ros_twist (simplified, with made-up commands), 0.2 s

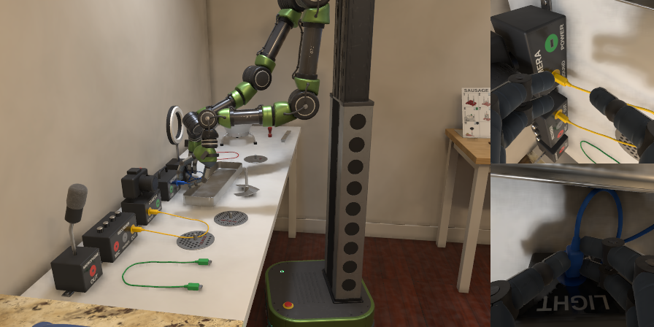R 554 -66 50, 13 3 -99, 9 100 4, 6, tips 0 -10 142, 12 14 146, -12 12 147. L 540 276 126, 64 19 -75, -77 25 -60, 31, tips 0 24 145, 12 -24 147, -12 -23 146. Base. Camera 338 1678 653, -1 -95 -32, -100 2 -3

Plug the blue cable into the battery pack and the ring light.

right_twist: {linear: {x: -0.004, y: -0.002, z: -0.005}, angular: {x: 0.00, y: 0.00, z: 0.00}}
right_gripper: {position: 0.000}
right_thumb: {thumb_x: 0.000, thumb_y: -0.150, thumb_z: 0.100}
right_index: {index_x: 0.000, index_y: 0.127, index_z: 0.065}
right_middle: {middle_x: 0.000, middle_y: 0.138, middle_z: 0.072}
left_twist: {linear: {x: 0.000, y: 0.000, z: 0.000}, angular: {x: 0.00, y: 0.00, z: 0.00}}
left_gripper: {position: 0.030}
left_thumb: {thumb_x: 0.000, thumb_y: 0.000, thumb_z: 0.000}
left_index: {index_x: 0.000, index_y: 0.000, index_z: 0.000}
left_middle: {middle_x: 0.000, middle_y: 0.000, middle_z: 0.000}
cmd_vel: {linear: {x: -0.002, y: 0.001}, angular: {z: 0.00}}
